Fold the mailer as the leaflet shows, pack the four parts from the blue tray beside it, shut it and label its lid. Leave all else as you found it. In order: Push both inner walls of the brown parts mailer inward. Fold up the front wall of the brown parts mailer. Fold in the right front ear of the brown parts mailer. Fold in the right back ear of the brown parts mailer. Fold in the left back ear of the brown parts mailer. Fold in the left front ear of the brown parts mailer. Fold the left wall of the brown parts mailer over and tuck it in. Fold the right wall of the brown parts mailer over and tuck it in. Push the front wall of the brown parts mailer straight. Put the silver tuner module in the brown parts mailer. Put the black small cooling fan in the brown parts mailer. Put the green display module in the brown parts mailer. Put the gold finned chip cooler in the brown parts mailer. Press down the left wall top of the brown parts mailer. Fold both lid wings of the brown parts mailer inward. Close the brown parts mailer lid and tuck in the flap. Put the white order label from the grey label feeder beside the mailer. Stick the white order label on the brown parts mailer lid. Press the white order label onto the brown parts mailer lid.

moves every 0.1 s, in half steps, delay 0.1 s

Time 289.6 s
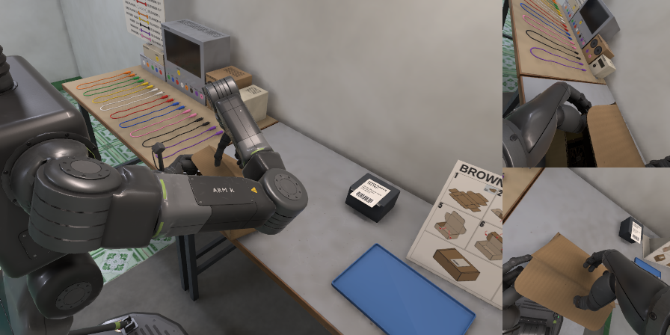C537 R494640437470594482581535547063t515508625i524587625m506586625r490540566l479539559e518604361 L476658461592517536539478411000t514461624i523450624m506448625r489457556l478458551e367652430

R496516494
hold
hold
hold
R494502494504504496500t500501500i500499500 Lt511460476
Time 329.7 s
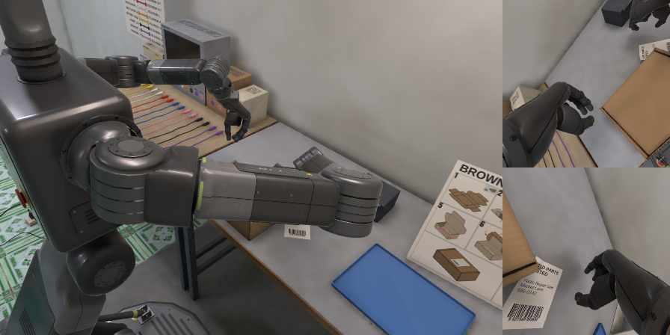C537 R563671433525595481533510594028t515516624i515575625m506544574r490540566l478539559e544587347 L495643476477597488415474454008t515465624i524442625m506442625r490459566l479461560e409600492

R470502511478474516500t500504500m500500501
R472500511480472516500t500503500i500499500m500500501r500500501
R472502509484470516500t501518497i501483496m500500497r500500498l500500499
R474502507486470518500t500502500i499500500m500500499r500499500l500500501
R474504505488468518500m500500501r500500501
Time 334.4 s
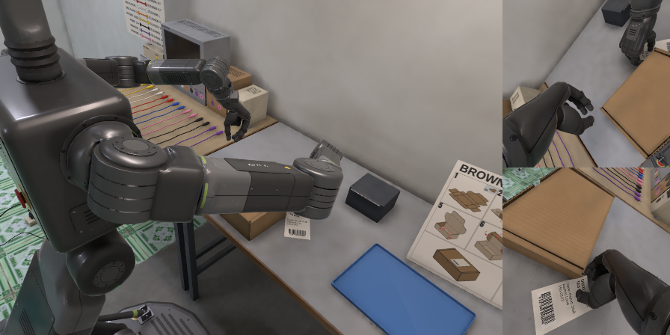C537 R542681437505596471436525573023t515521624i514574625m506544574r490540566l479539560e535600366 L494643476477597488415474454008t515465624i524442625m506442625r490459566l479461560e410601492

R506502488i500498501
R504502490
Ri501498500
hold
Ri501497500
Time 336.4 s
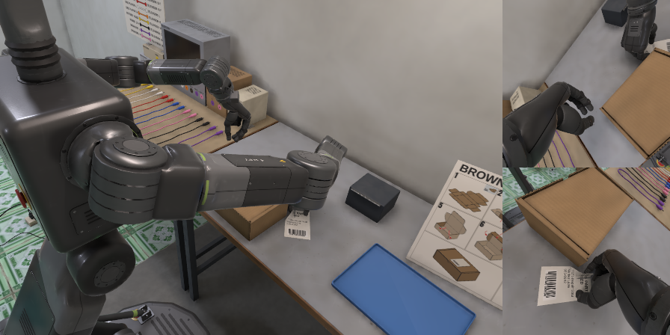C537 R547680434515594468422531555021t515522624i515572625m506544574r490540566l479539560e533599372 L494643476477597488415474454008t515465624i524442625m506442625r490459566l479461560e410601492

R492500500t500504500i500496500
R494500500t500503500i500496500
R492502500t500503500i500496500
R492502500t500503500i500496500
R492502500t500503500i500496500
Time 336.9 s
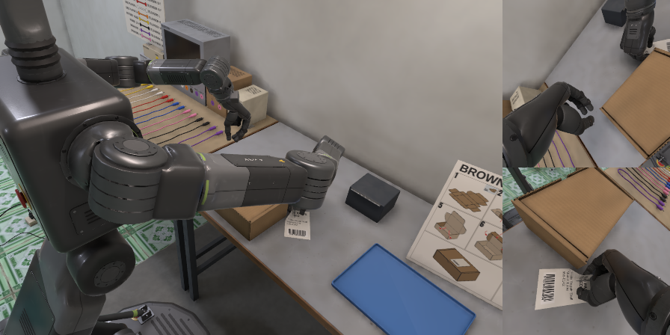C537 R546681435515594468422531555013t515527624i515566625m506543574r490540566l479539560e533600372 L494643476477597488415474454008t515465624i524442625m506442625r490459566l479461560e410601492

R492500500t500503500i500496500
R492500500t500504500i500496500
R492500500i500495500
R494500500t499504500i500495500
R494500500t500504500i501495500
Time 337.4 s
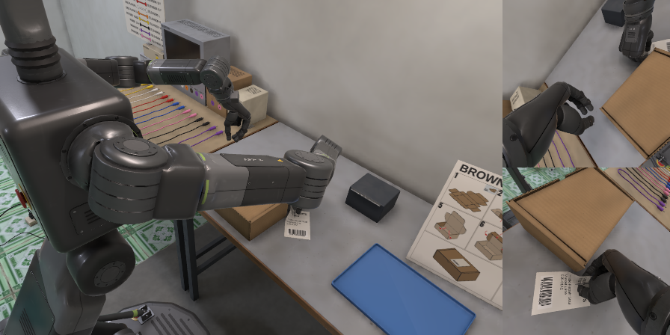C537 R544681437515594468422531555006t515531624i516560625m506543574r490540566l479539560e532600373 L494643476477597488415474454008t515465624i524442625m506442625r490459566l479461560e410601492

R494500498t500504500i501495500
Rt500504500i501495500
Rt500504500i500495500
R500498494t500504500i500496499
Rt500504500i500497499
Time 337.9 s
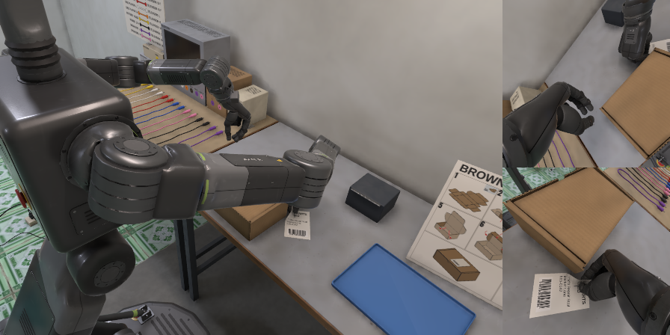C537 R544682437515594468422531555000t515537624i516553626m506543574r490540566l479539560e531600374 L494643476477597488415474454008t515465624i524442625m506442625r490459566l479461560e410601492

Rt500500499
Rt500506498i501492498m500500499r500500499l500500499
Rt501512496i502486495m500500497r500500497l500500497
Rt502516494i503482492l501500497
R500496494i503483493m500500497r500500497
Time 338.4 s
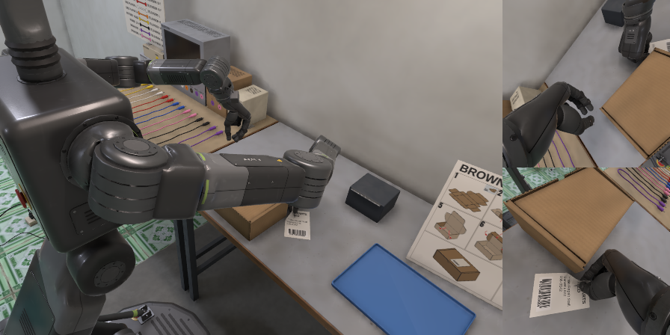C537 R544682437515594468422531555000t514540624i517551625m506544573r490540564l479539558e532600374 L494643476477597488415474454008t515465624i524442625m506442625r490459566l479461560e410601492

R502492492t503515494m500500497r500500497l501501497
R502490490m500500497
R504488490i502482492m500500497r500500497l500500498
R504488490m500500497r500500497l500500498
R506488492
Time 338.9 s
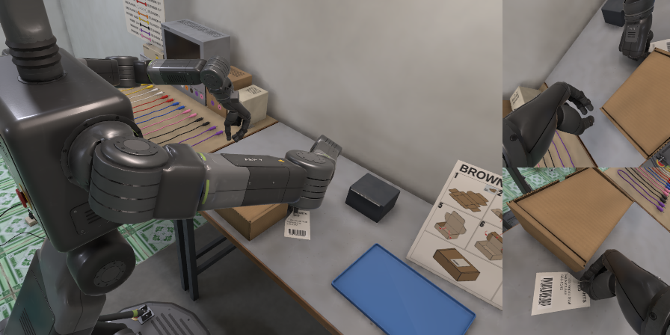C537 R544681436515594468422531555000t514541623i517551626m506544568r490540560l479540554e532600373 L494643476477597488415474454008t515465624i524442625m506442625r490459566l479461560e410601492

R506488492t505514495m500500497r500501498l500501498
R506486492
R508486492
R508486492t505513495m500501498r499501499l500501499
R510484492
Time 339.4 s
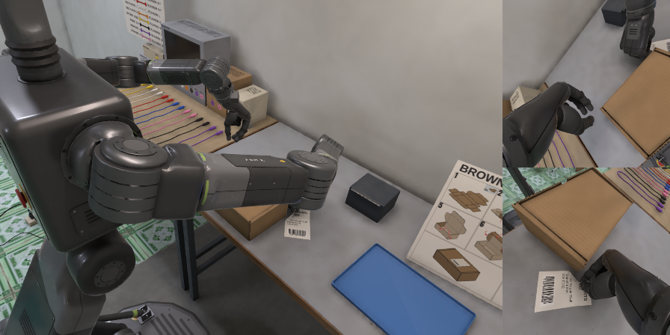C537 R545680435514594468422530555000t514542623i516553626m506544564r490541557l479541552e533599372 L494643476477597488415474454008t515465624i524442625m506442625r490459566l479461560e410601492

R510484492
R512484492r500501499l500500499e496488516
R512482494
Rt505511496r500501499
R510486496502500498500
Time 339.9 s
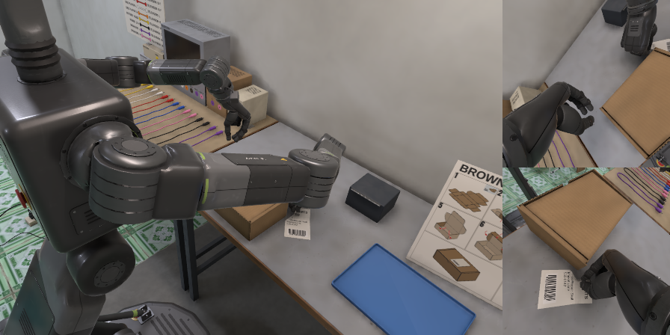C537 R546678434514594468422530554000t514543623i516555627m506545563r490542556l478542551e534598371 L494643476477597488415474454008t515465624i524442625m506442625r490459566l479461560e410601492

hold
hold
R504490498498510498500t506513495i505472488
R502494496496518500500t507520491i507466483
R498496496496524502500i507465482
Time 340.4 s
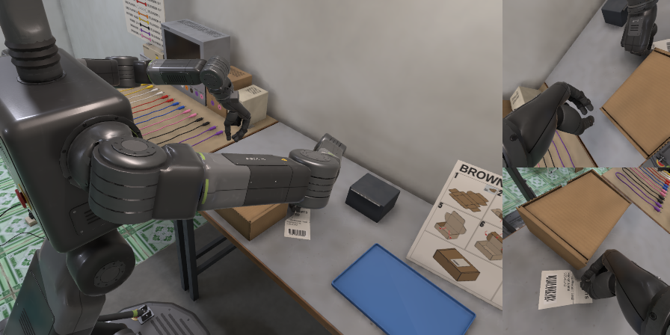C537 R545678434512593466424530558000t514542623i517554626m506545563r490543556l478542551e534598371 L494643476477597488415474454008t515465624i524442625m506442625r490459566l479461560e410601492

R498496494496524502500t506521490
R498496492496526502500i506468483
R498498492496526504500t507521490
R500496490498528506500
R500496490498528508500
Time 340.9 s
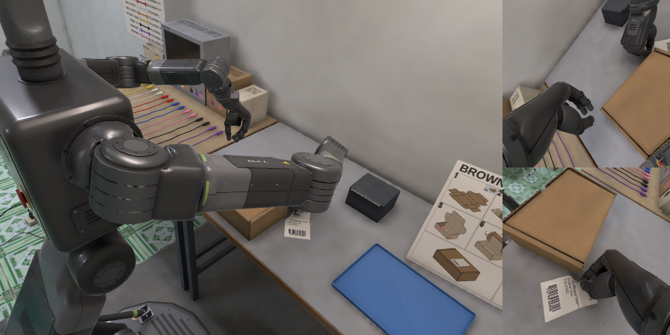C537 R544678434500593462438529573000t514543623i517552626m506545563r490543556l478542551e535599368 L495643476477597488415474454008t515465624i524442625m506442625r490459566l479461560e410601492

R500496488498528508500
R500496488498530508500
R500496488500530506500
R500496488500528506500e502498490
R500496486500528506500e504496490
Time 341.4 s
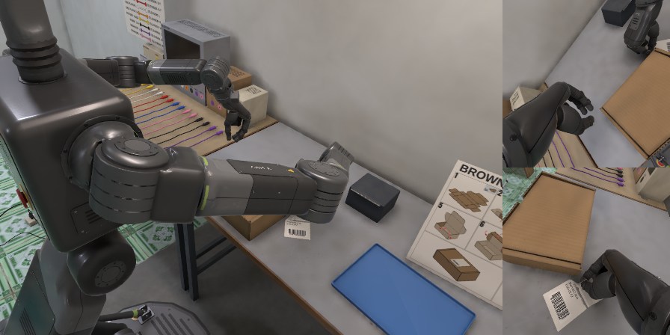C537 R544678433486592464454526585000t512543623i517551626m506545563r490543556l478542551e536600364 L495643476477597488415474454008t515465624i524442625m506442625r490459566l479461560e410601492

R498496486500530506500t511520491r500501500
R498496486500530506500
R498496486502530506500t513521490i505473485
R496496486504530506500t509522489i505475486
R494496484504530504500
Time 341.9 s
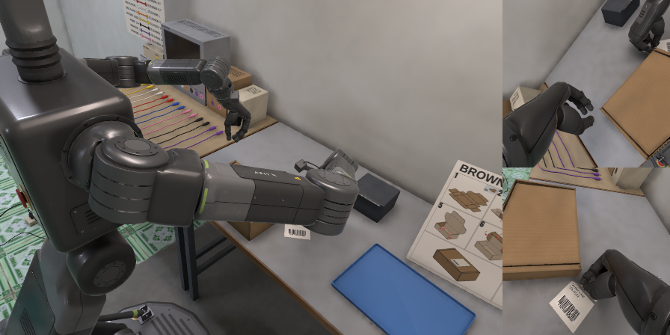C537 R544678431474592470475524594000t508544622i518545623m506545563r490543556l478542551e539599356 L495643476477597488415474454008t515465624i524442625m506442625r490459566l479461560e409601492

R494494484504530502500
R494494486506528502500t512518492i503488493
R492498490t511514494i501494496
R492500496502506504500t511510498i500499500
Rt510508498i500500501m500500501r500500501l500500501
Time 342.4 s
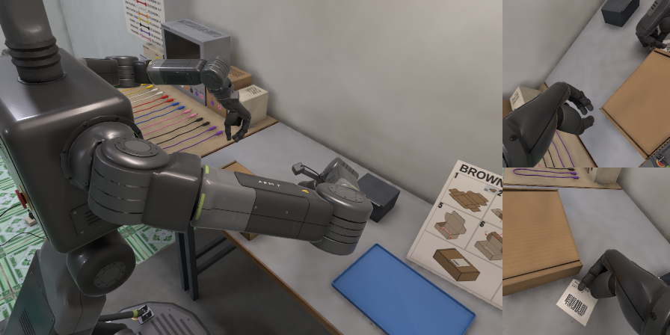C537 R544677429468592479495521598000t506553618i520531617m506545563r490543556l478542551e542598346 L495643475477597488415474454008t515465624i524442625m506442625r490459566l479461560e409601492

Rt510504500i499503502r500499501l501500501
Rt510500502i499505503m500499502r500499502l501499502 L504500496498498500500
Rm500499503r500499502l501499502 L528508495490492496500
R492500496t510497503i499508504r500499502 L556520495480484492500
Rt510491505i498514506m500498505r500499503l500499503 L570528497474480491500
